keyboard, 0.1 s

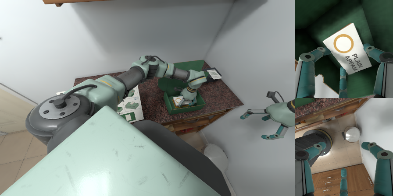R 525 457 164, 1 100 0, 83 0 -56, 101, tips 0 -59 147, 51 29 147, -51 29 146. L 269 619 387, 0 100 0, -18 0 98, 81, tips 0 61 146, 36 -23 146, -35 -23 146. Base. Head 37 55. Camera 1485, 0 82 57, 100 0 0

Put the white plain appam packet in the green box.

L> a1 x14 thumb 0 16 1 index 1 -11 2 middle -2 -12 2
